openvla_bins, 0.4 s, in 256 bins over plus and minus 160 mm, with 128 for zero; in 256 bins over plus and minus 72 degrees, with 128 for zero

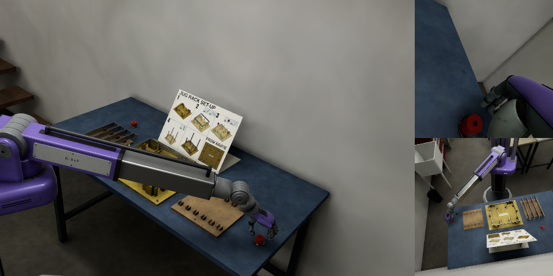R 208 367 1530, -9 86 51, 100 7 6, 46, tips 15 17 122, 21 77 123, 4 78 122, -12 79 120, -27 79 107. Base. Camera 1105, 9 -86 -50

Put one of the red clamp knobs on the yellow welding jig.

126 144 137 128 128 128 90 128 133 128 128 122 128 128 123 128 128 122 128 128 123 129 128 128 128
